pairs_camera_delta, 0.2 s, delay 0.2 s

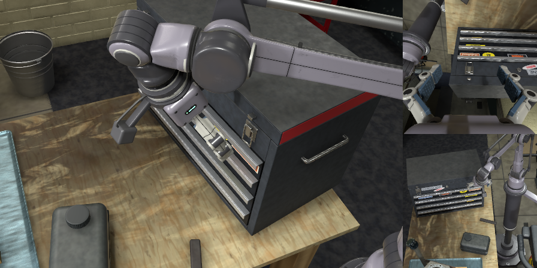R 4 -5 688, 33 42 85, -57 -63 53, 106. Camera 821, 7 -68 -73

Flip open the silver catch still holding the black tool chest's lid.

position x=-2 y=+0 z=-3 rotation rx=-0.2 ry=-0.1 rz=+0.1
